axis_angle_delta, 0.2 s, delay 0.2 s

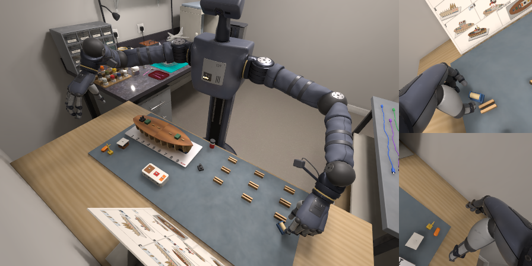R 618 -304 235, 0 0 -100, 100 0 0, 96, tips 15 -12 123, 21 106 124, 4 106 125, -13 107 122, -28 104 102. L 599 513 66, 2 -14 -99, -99 12 -3, 25, tips 15 -19 125, 15 -74 125, 6 -44 74, -10 -41 66, -21 -40 59. Base. Camera 963 327 671, -67 -30 -67, -45 89 6

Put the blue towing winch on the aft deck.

right position: 0.0 0.0 0.0; thumb: 0.0 0.0 0.0
left position: 0.0 -0.5 -0.2; rotation: -0.22 -0.03 0.97 31.0; thumb: 0.0 0.0 0.0; index: -0.1 0.0 0.0; middle: 0.0 0.0 0.0; ring: 0.0 0.0 0.0; little: 0.0 0.0 0.0
base: 0.0 0.0 0.0
